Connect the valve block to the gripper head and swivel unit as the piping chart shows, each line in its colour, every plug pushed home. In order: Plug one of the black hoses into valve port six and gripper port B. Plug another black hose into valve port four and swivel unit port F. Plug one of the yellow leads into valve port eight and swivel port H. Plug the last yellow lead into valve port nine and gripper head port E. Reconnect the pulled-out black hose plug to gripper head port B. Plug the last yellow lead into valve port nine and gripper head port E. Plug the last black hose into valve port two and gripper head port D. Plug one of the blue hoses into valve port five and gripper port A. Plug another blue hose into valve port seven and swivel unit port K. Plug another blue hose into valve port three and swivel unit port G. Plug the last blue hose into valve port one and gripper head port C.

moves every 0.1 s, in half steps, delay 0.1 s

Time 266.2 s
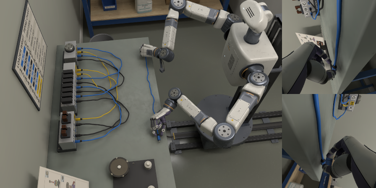C556 R500827560488554583401491492010t515530624i515564625m506544574r490540566l479539560e550767595 L517828410505554416599509511009t515471624i515436625m507457574r490460566l479461560e591792390

R500516500 L500516500
hold
Rt504499501
Lt505502501
Rt506498501 Lt506502501
Rt505504500i500496500 Lt505497501i500505500
Rt504504500 Lt504497501
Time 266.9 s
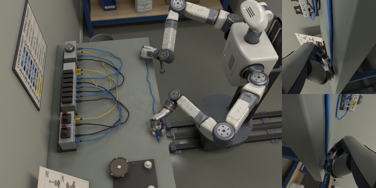C556 R500830559488554583401491491009t511530624i515565625m506544574r490540566l479539560e549769594 L517829410505554416599509511008t511470624i515436625m507457574r490460566l479461560e591793390

Ri500495500 Lt504496501i501505500
Rt504505500i501495500 Lt504494500i501506500
Ri501494500 Lt504493500i501506500
Rt503505500i501493499 Lt503493500i501507500
Rt503505500i501492499 Lt503498500i501507499
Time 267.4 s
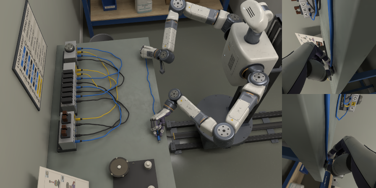C556 R500830559488554583401491491003t512534624i515560626m506544574r490540566l479539560e549769594 L517829410504554416599510511001t512465625i515441627m507457575r490460566l479461560e591793390

Rt503502499i501494498 Lt503494498i501508497m500500499
Rt504506498i502490497m500500499r500500499l500500499 Lt504491497i502511496m500500497r500500497l500500498
Rt504507498m500500497r500500497l500500498 L501508498t503490496i502512495l501500497
Rt503507498i502490497l500500497 Lt503488496i502515495m500500497r500500497
Rm500500497r500500497 Li503516495m500500497r500500497l501499497
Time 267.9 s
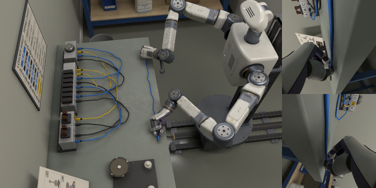C556 R500829559487554583401490491000t513537624i516558626m506544572r490540564l479539558e549769594 L517829410504554416599510511000t513462624i516442626m507457572r490460563l479461557e591793390

Ri501490497m500500497r500500497l501501498
Rt502507498i502489496m500500497r500500497l501501498 Lm500500497r500500497l500500498
Rt502508498i502488496m500500497r500500497l501501498 Lm500500497r500500497l500500498
Rt502509497i502487495m500500497r500500497l500500498
R500506502 L501506498m500500497r499499498l500499498
